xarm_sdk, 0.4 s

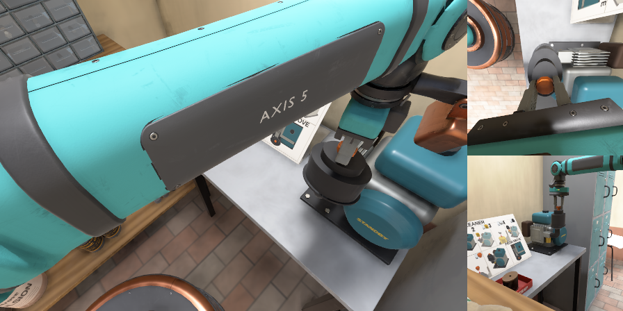R 635 -217 1031, 0 -1 -100, 100 5 0, 30. Camera 336 -225 1363, 44 40 -80, 59 -81 -8
arm.set_servo_cartesian([634.7, -217.0, 1031.4, 179.9, 0.4, 92.9])
arm.set_gripper_position(232)

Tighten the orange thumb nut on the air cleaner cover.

arm.set_servo_cartesian([635.0, -216.0, 1031.0, 180.0, 0.3, 93.0])
arm.set_gripper_position(396)
